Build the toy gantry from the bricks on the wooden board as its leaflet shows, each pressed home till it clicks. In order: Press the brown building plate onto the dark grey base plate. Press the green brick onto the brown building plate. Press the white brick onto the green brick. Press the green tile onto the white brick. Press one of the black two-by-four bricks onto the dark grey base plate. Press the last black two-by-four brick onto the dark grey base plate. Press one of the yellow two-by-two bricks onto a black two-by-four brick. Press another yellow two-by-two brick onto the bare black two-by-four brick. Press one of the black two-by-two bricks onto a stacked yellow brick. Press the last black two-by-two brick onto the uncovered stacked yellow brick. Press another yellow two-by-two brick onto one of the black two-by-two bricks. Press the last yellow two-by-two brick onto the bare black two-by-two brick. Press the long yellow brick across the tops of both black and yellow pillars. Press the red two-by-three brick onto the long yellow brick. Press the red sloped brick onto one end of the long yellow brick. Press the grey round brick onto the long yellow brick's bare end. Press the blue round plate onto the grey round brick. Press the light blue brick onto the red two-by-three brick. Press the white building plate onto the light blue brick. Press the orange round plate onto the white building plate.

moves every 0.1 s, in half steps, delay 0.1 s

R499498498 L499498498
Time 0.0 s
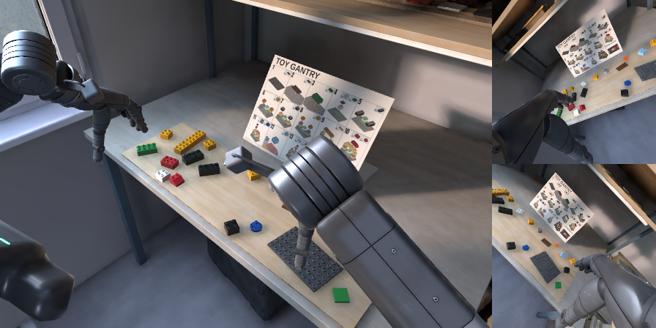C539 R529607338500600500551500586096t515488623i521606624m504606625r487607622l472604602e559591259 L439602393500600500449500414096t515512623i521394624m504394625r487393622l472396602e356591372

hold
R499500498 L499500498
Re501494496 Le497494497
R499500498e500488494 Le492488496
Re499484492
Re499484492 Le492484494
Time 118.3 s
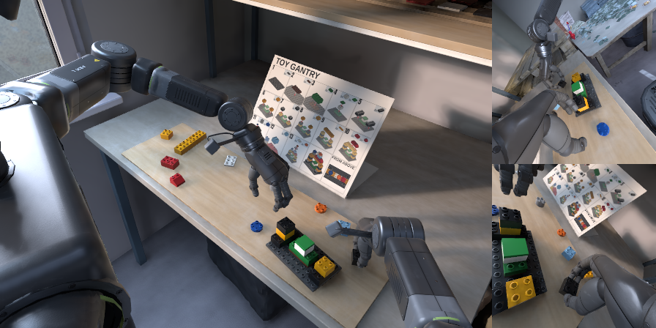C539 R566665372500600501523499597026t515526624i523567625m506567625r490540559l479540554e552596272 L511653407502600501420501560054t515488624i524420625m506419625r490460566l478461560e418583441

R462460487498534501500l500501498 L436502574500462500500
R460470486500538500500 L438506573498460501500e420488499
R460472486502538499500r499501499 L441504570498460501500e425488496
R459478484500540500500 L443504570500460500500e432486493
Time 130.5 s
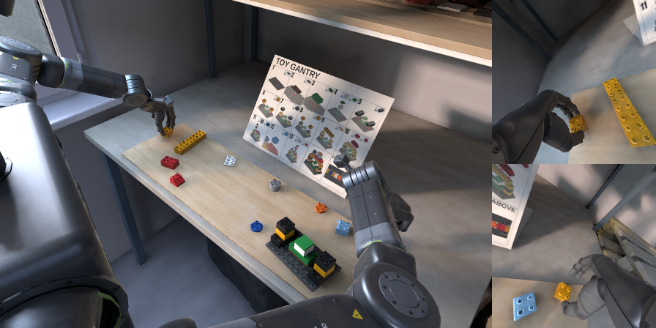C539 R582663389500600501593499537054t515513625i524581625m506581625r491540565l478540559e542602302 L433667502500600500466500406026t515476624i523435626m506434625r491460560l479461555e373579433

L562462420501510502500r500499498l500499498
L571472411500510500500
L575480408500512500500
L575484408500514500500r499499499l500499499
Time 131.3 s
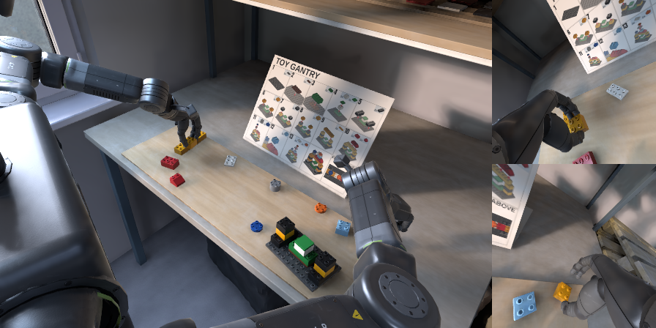C539 R582663389500600501593499537054t515513625i524581625m506581625r491540565l478540559e542602302 L459657470500600500452499412026t515476624i524435625m506434625r490459557l478459551e375579434

L571486409500516500500
L573486408500516500500
L575484408500514500500
L575484408498514501500e578508518
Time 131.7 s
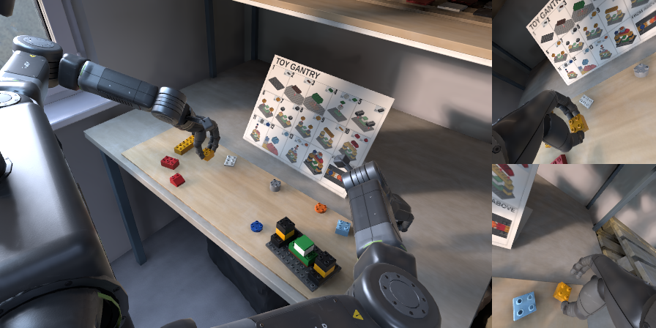C539 R582663389500600501593499537054t515513625i524581625m506581625r491540565l478540559e542602302 L476654450500600500443500418026t515476624i524435625m506434625r490458556l478458551e389581439

L575486408497514499500e583508514
L575486408499514498500e588510511
L574486406500514500500e593512507
L573484408500514500500e597508501
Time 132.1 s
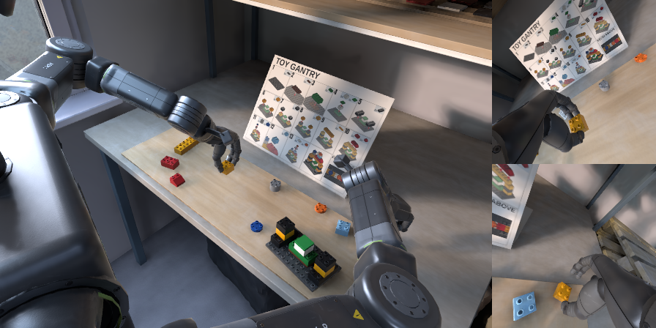C539 R582663389500600501593499537054t515513625i524581625m506581625r491540565l478540559e542602302 L490652434500600499436500423026t515476624i524435625m506434625r490458556l478458551e402583441

L573484408500514500500e600504496
L573486408500514500500
L575486408500514500500
L573486410500512500500
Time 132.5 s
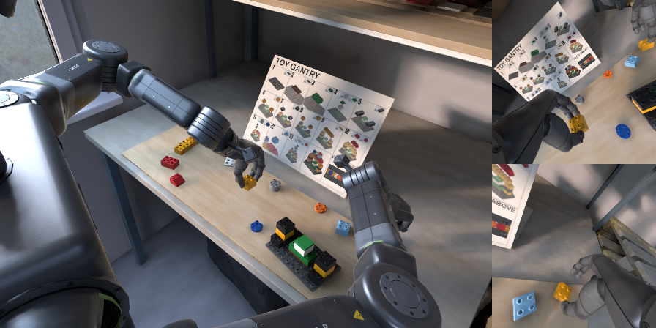C539 R582663389500600501593499537054t515513625i524581625m506581625r491540565l478540559e542602302 L507649413500600500428499431026t515476624i524435625m506434625r490458556l478458551e428585440

L573490408500512500500e603506468
L569496411499512498500e597506461
L561504425501510497500e580508463
L544514443
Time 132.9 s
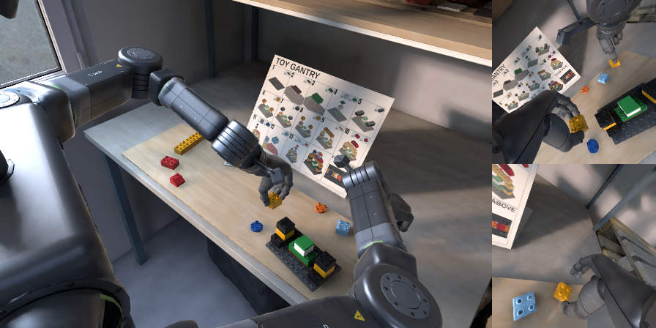C539 R582663389500600501593499537054t515513625i524581625m506581625r491540565l478540559e542601302 L522648396500600499422499437026t515476624i524435625m506434625r490458556l478458551e447586433

L521524470500504500500
L505522490
hold
hold
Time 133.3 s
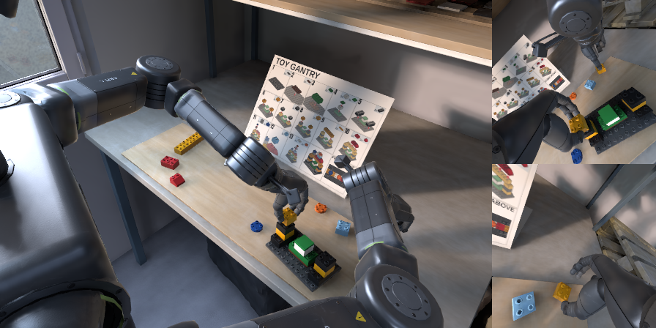C539 R582663389500600501593499537054t515513625i524581625m506581625r491540565l478540559e542602302 L526652390500600500421499439026t515476624i524435625m506434625r490458556l478458551e451589430

L497498499
hold
hold
Lt501476493r500499500
hold
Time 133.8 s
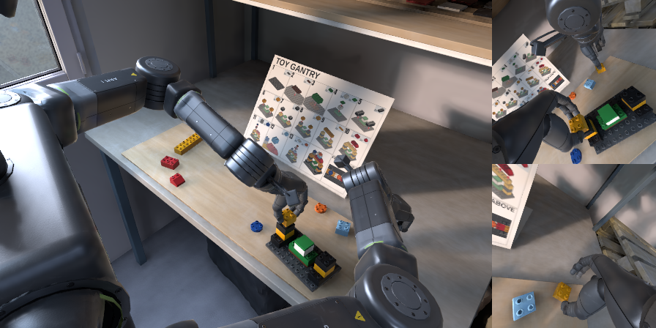C539 R582663389500600501593499537054t515513625i524581625m506581625r491540565l478540559e542602302 L526652390500600500421500439026t515476624i524435625m506434625r490458556l478458551e451589430

L498500501
hold
hold
L497498499
